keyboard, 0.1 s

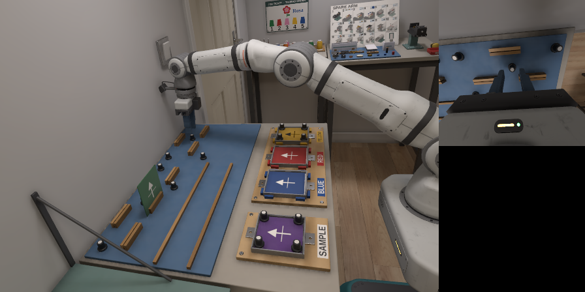R -164 448 966, -6 100 2, 26 -1 97, 32. Base. Camera 506, -7 48 87, 99 13 0

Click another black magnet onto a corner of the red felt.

> f7 w1
